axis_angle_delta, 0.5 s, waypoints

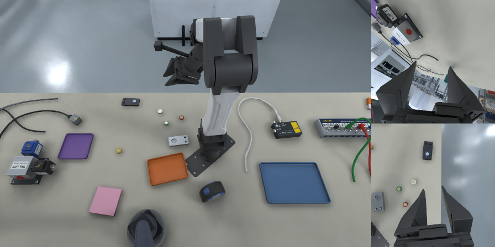R 347 -341 111, 36 40 -84, 86 -49 13, 40. L 328 345 122, 56 -24 -79, -7 94 -34, 75. Camera -107 -46 632, 42 -36 -84, -65 -76 0

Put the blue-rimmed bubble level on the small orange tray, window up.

right position: 1.6 2.8 -0.9; rotation: -0.48 -0.26 0.84 33.6; gripper: 4.0
